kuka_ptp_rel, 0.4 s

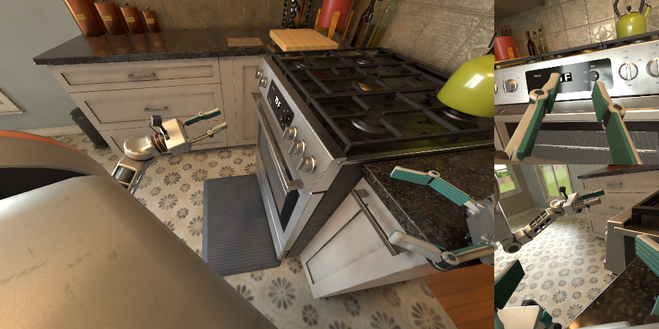R joints 50 41 -26 116 -82 75 -72, 503 -73 948, -10 98 -14, 99 10 -1, 144. L joints 0 22 35 122 -83 54 -102, 556 418 900, 86 -49 17, -40 -83 -38, 46. Torso joints 153. Camera 208 48 1229, 54 39 -74, 59 -81 0

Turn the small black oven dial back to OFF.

R: PTP_REL {A1 0.04, A2 0.02, A3 0.05, A4 0.07, A5 0.02, A6 0.00, A7 0.05}
L: PTP_REL {A1 13.67, A2 9.80, A3 -15.62, A4 -6.58, A5 -11.10, A6 -0.85, A7 8.30}
